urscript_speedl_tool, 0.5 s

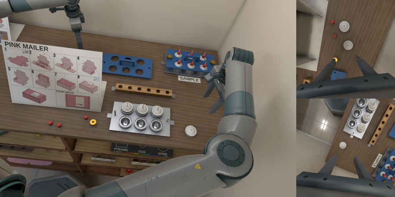R 340 722 464, 0 100 0, -20 0 98, 67. L -272 831 871, 0 100 0, -33 0 94, 82. Base. Camera 950, 10 84 54, 99 -12 0

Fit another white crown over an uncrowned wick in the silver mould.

speedl(in_tool([0.001, 0.001, 0.000, 0.00, 0.00, 0.00]), a=5) # right
rq_move(122) # right
speedl(in_tool([0.059, 0.028, 0.072, 0.00, 0.00, 0.16]), a=5) # left
rq_move(91) # left
set_base([0.000, 0.000, 0.000])
